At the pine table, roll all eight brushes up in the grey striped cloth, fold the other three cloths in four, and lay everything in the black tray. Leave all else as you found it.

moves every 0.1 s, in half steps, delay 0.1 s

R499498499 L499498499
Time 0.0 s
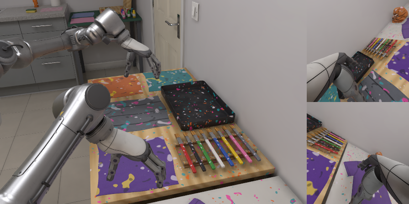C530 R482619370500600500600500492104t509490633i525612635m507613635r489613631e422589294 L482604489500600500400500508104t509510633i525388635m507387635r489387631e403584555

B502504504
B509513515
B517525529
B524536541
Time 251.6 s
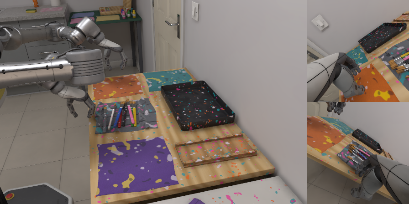C530 R415648494503600504599497511043t514521634i525580635m507581635r489581632e444570432 L447622558501600495403500478040t514477634i525421635m506421635r489421631e359590616

R508464500t499496500i500504500m500504500r500504500
R511474500t500499500i500501500m500501500r500501500
R520484500500500497500t499495500i500504500m500504500r500505500
R528494501t500499500i500501500m500501500r500501500
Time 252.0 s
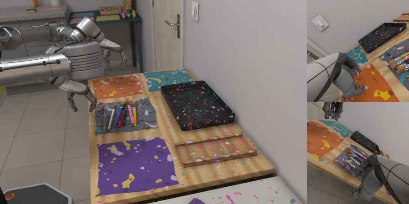C530 R418641495503600504599497511050t513518634i525584635m507584635r489584632e445565429 L447622558501600495403500478040t514477634i525421635m506421635r489421631e359590616

R541498502500500494500t499496500i500504500m500504500r500504500
R554500504500502492500t500499500i500501500m500501500r500501500
R565498504502502490500t499496500i500504500m500504500r500504500
R571498504503500489500t500499500i500501500m500501500r500501500
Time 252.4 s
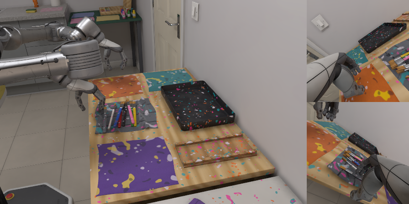C530 R428641496507600504599492510056t513515634i525587635m507587635r489588632e445562426 L447622558501600495403500478040t514477634i525421635m506421635r489421631e359590616

R571498504502500487500t499496500i500504500m500504500r500504500
R571498504502500487500t500499500i500501500m500501500r500501500
R565498504502502487500t499496500i500504500m500504500r500504500
R558498503502502490500t500499500i500501500m500501500r500501500
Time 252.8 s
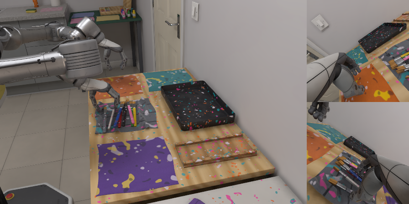C530 R444641498516599505598484510062t512512634i525590635m507590635r489591632e445561422 L447622558501600495403500478040t514477634i525421635m506421635r489421631e359590616

R544498502502500493500t499495500i500505500m500504500r500504500
R532500502500500494500t499493500i500507500m500507500r500507500
R518508502502500496500t499491500i500509500m500509500r500509500
R508516500
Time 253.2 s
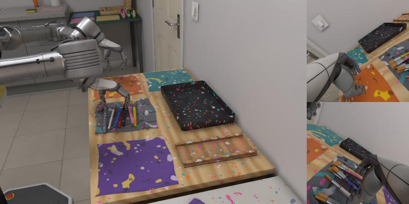C530 R453641499520598505597479510074t511506634i525596636m507596635r489597632e445560420 L447622558501600495403500478040t514477634i525421635m506421635r489421631e359590616

R504520499
R503518497
R500510497
R499502499
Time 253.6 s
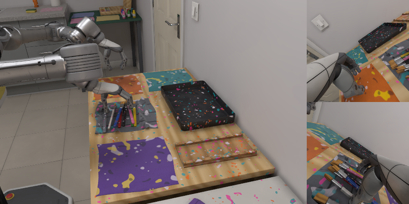C530 R454645499520598505597479510083t511501634i525600636m507601635r489601632e445563420 L447622558501600495403500478040t514477634i525421635m506421635r489421631e359590616

hold
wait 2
R497502497
R497508497
R497510500
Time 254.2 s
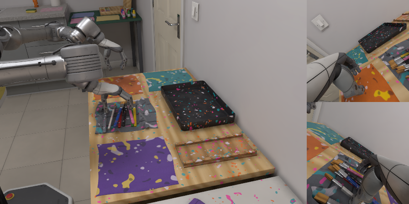C530 R454646499521598505597479510083t510501634i525601636m507601635r489601632e445563420 L447622558501600495403500478040t514477634i525421635m506421635r489421631e359590616

R497510500
R499508499
R503504497
R506500497
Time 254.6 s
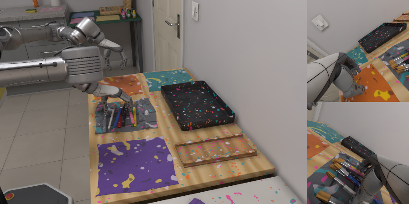C530 R454648499521598505597479510083t510501634i525601636m507601635r489601632e446565421 L447622558501600495403500478040t514477634i525421635m506421635r489421631e359590616

R509498497
R510498499
R510498499
R510498499
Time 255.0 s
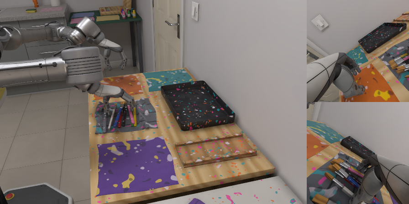C530 R456648500520598505597479510083t510501634i525601636m507601635r489601632e446565421 L447622558501600495403500478040t514477634i525421635m506421635r489421631e359590616

R510498499
R510498499
R510498499
R511498497
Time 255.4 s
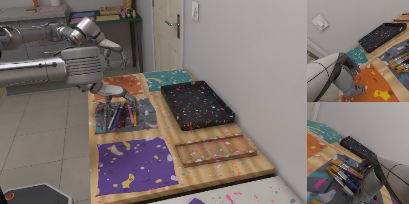C530 R459648500520598505597479510083t510501634i525601636m507601635r489601632e446565420 L447622558501600495403500478040t514477634i525421635m506421635r489421631e359590616

R511498497
R510498499
R508500500
R511498500
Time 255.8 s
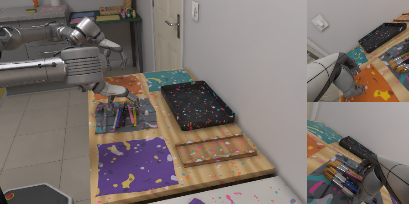C530 R461648500520598505597479510083t510501634i525601636m507601635r489601632e446565419 L447622558501600495403500478040t514477634i525421635m506421635r489421631e359590616

R510498499
R510498499
R510498499
R510498499
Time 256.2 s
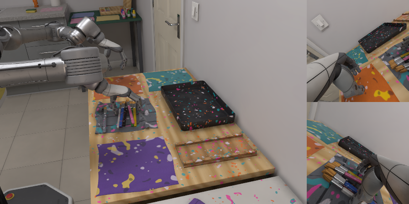C530 R464648500520598505597479510083t510501634i525601636m507601635r489601632e446565419 L447622558501600495403500478040t514477634i525421635m506421635r489421631e359590616

R510498499
R510498499
hold
R501498499
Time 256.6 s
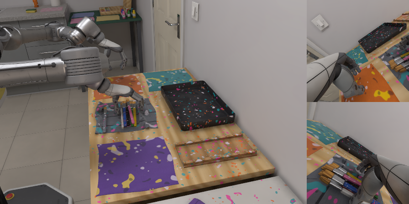C530 R466648500520598505597479510083t510501634i525601636m507601635r489601632e446565419 L447622558501600495403500478040t514477634i525421635m506421635r489421631e359590616

hold
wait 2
R497490497t500502500i500497500m499497500r500497500
R494480497t501503500i500496500m499495500r500496500
R493472496i500496500m500495500r500496500
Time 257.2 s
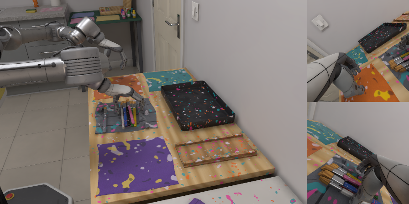C530 R466647500521598505597479510081t511502634i525599636m506599635r489600632e446563418 L447622558501600495403500478040t514477634i525421635m506421635r489421631e359590616

R492474494t501504500i500496500m500495500r500496500
R489484494i500496500m500495500r500496500
R485494493500500503500t501504500i500495500m500495500r500495500
R479498492498500504500t501503500i500495500m500495500r500495500
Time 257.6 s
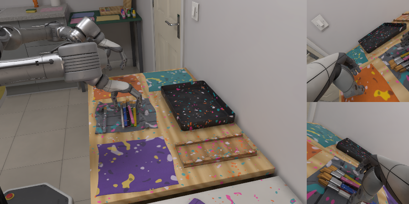C530 R464643500521598505597479510072t511506634i525595636m506594635r489595632e445561418 L447622558501600495403500478040t514477634i525421635m506421635r489421631e359590616

R472498491498498507500t501505500i500495500m500495500r500495500
R466498488498498507500t501507500i500495500m500495500r500495500
R465498486497498508500t501505500i500495500m500495500r500495500
R464500485497498508500t501504500i500495500m500495500r500495500e502506487
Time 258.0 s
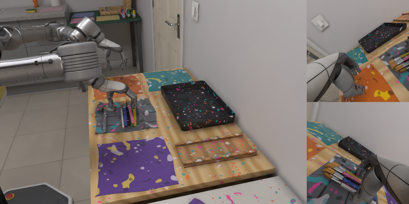C530 R459643498517599505598483511061t512511634i525588636m506587635r489589632e445560416 L447622558501600495403500478040t514477634i525421635m506421635r489421631e359590616

R461500485497498511500t501505500i500495500m500495500r500495500
R459502484497498511500i500495500m500495500r500495500
R461500485497498511500t501505500i500495500m500495500r500495500
R464500485498498510500t501504500i500495500m500495500r500495500
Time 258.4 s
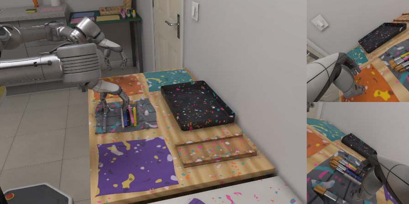C530 R451644495509600502599490512049t513517634i525582636m506581635r489583632e445561415 L447622558501600495403500478040t514477634i525421635m506421635r489421631e358590616

R465500486498498510500t501505500i500495500m500495500r500494500
R468502487497498508500t501504500i500495500m500496500r500494500
R472502488498498507500t501505500i500495500m500495500r500494500
R479502490498498504500t501504500i500495500m500496500r500495500
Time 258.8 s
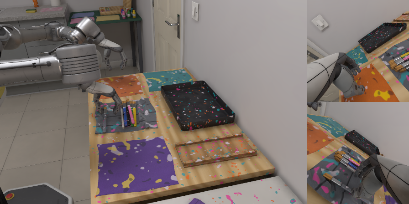C530 R444644492503600501599497514037t514522634i525576636m506575635r489576632e445561413 L447622558501600495403500478040t514477634i525421635m506421635r489421631e358590616

R485502493t501504500i500496500m500496500
R489508494500500503500t501504500
R493514496t501504500i500498500r500499500
R496516496t501504500
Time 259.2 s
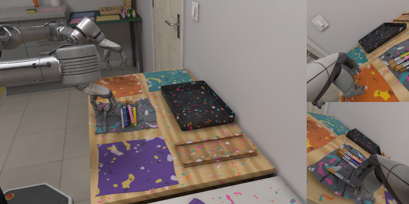C530 R440645491500600500599500515028t515527634i525571636m506570635r489571632e446561413 L447622558501600495403500478040t514477634i525421635m506421635r489421631e358590616

R497514497i500497499m500499499
Rt500507499i500496499m500498499
Rt500499500i501500500m501500500
R497498497t500503499i500499500m500499500
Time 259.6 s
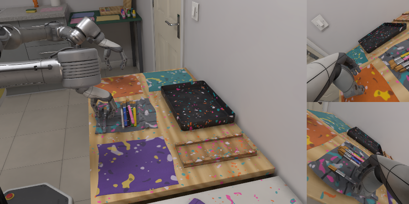C530 R440648491500600500599500515021t515531634i525568635m506569635r489571632e446564413 L447622558501600495403500478040t514477634i525421635m506421635r489421631e358590616

Rt500498501i500503501m500501501
hold
R499504499i500502500
R499508499
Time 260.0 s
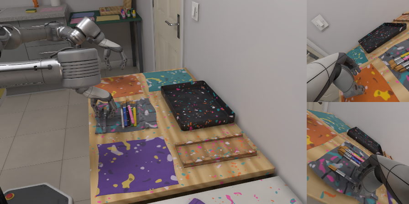C530 R440648491500600500599500515022t515532634i525569636m506569635r489571632e446564413 L447622558501600495403500478040t514477634i525421635m506421635r489421631e358590616

R499510499
R499510499
R499510496
hold
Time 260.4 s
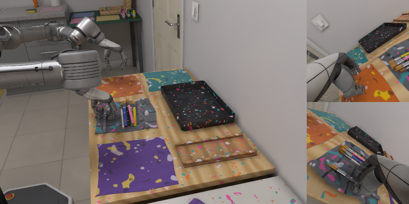C530 R440650491500600500599500515022t515531635i525570635m506570636r489571632e446565413 L447622558501600495403500478040t514477634i525421635m506421635r489421631e358590616

hold
Rt500502500m500499500r500499500
Rt501503500i500497501m500497500r500497500
R497498500t501505499i500499500m500498499r500494500
Rt500501500m500499500r500497500
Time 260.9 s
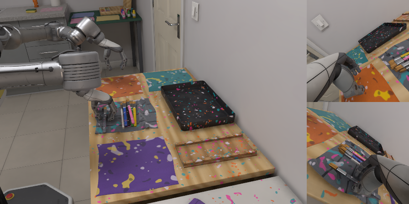C530 R440651490500600500599500515020t516532635i525569635m506569636r489569632e446566413 L447622558501600495403500478040t514477634i525421635m506421635r489421631e358590616

Rt500501500i500498500m500499500r500499500
Ri500499500r500499500
Rt501503500i500496500m500496500r500498500
R497498497t500504499i500498499m500499499r500496500
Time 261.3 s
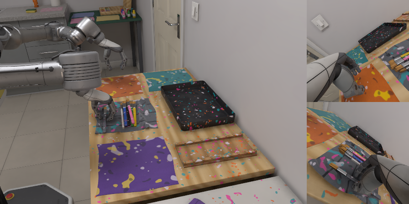C530 R439651491500600500599500515016t516535634i525567636m506567635r489566632e446566413 L447622558501600495403500478040t514477634i525421635m506421635r489421631e358590616

Rt500501500i500499500m500499500r500498500
Rt500501500
Rt500504499i500498500m500498500r500497500
Rt500501500i500499500
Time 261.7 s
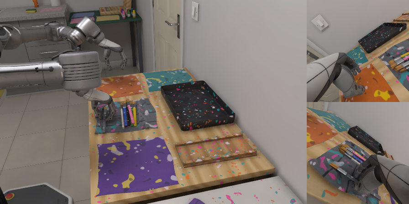C530 R439651491500600500599500515013t516537634i525566635m506565635r489563632e446566413 L447622558501600495403500478040t514477634i525421635m506421635r489421631e358590616

Rt501504500i500495500m500495500r500494500
Rt500499500i500501500r500499499
Ri500501500m500498500
Rt501506499i500496499m500499499r500498499
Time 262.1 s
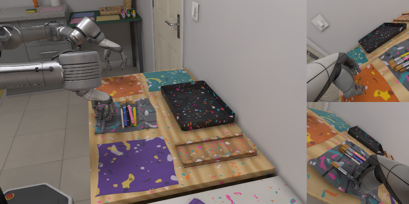C530 R439651491500600500599500515010t516537635i525564636m506562636r489559632e446566413 L447622558501600495403500478040t514477634i525421635m506421635r489421631e358590616

Rt501511497i499493498m500498498r500499500
Rt501514496i499492498m500496498
Rt501513496r500499500
Rt501512496
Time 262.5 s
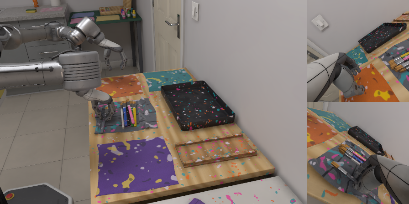C530 R439651491500600500599500515008t517539634i525563635m507562635r489559631e446566413 L447622558501600495403500478040t514477634i525421635m506421635r489421631e358590616

Rt501512497
Rt501512497r500498499
Rt501512497
Rt501513496i499493498
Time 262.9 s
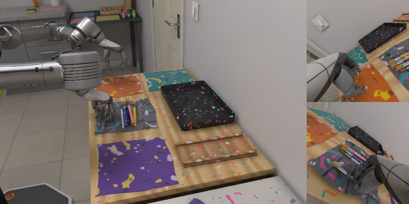C530 R439651491500600500599500515008t517539635i525563636m507562635r489559631e446566413 L447622558501600495403500478040t514477634i525421635m506421635r489421631e358590616

hold
hold
R499494499
R499488499
